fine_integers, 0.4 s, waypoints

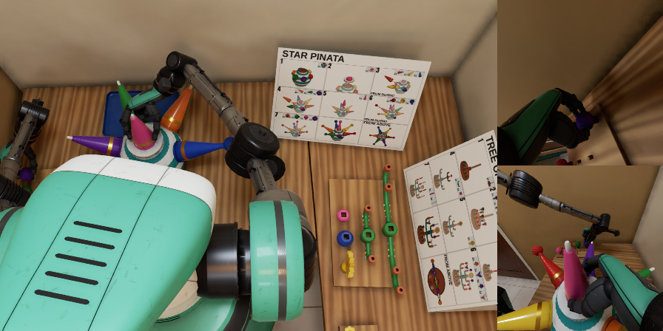R 421 116 219, -65 8 -75, 13 99 -1, 48, tips 16 15 125, 24 77 125, 6 78 125, -10 43 56, -22 42 51. L 389 496 57, -47 -9 -88, 18 -98 0, 29, tips 15 -25 124, 24 -69 125, 6 -69 125, -10 -43 55, -22 -42 51. Base. Camera -131 -160 1312, 38 0 -92, -2 -100 0
42099,11578,21924,-1612,-24165,-537,4824,1555,1459,12453,2413,7735,12512,631,7831,12491,-1003,4314,5564,-2191,4194,5072,38866,49600,5684,29913,2668,-7544,2886,1465,-2482,12422,2367,-6884,12526,573,-6853,12495,-1008,-4328,5541,-2183,-4164,5055,0,0,0

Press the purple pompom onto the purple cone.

42025,11438,21512,-1920,-24114,-623,3347,1376,4251,11771,2317,6440,12307,615,6759,12239,-1016,4342,5550,-2152,4194,5066,38865,49547,5700,29955,2657,-7497,1507,1698,-4962,11631,2204,-5636,12215,621,-5722,12002,-1023,-4359,5520,-2126,-4120,5143,-1,3,3
